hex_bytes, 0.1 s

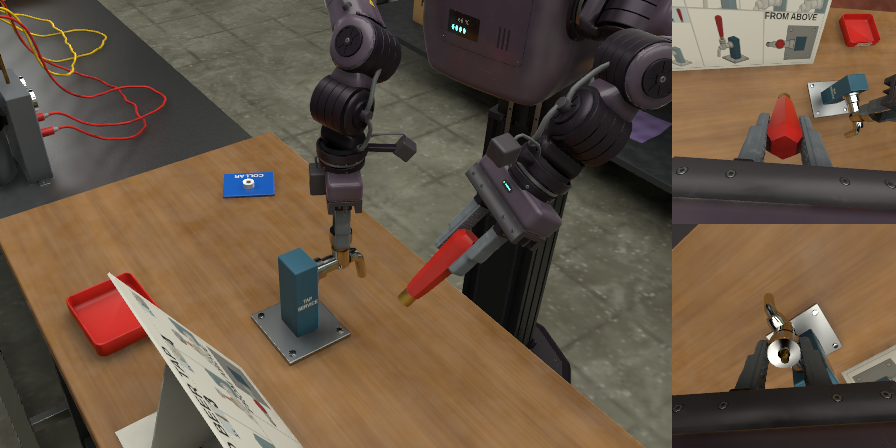R 10 656 836, 0 100 0, 8 0 -100, 31. L 142 546 656, -61 79 -6, -34 -19 92, 30. Base. Camera 812, 0 61 79, 100 0 0

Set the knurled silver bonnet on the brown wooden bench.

8027FC7F2800800800FFF800800800800800800FFF800800800
